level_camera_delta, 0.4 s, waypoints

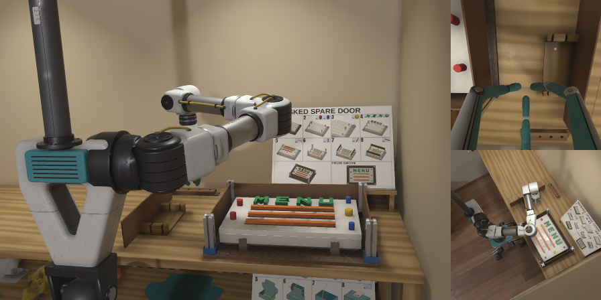R -139 466 1419, 0 100 0, -74 0 67, 22, tips 0 -17 200, 14 9 199, -15 9 200. Base. Camera 609, -2 25 97, 100 6 0

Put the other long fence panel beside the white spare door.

R338523505500442501500t500500499i500500500m500500500 B500500500
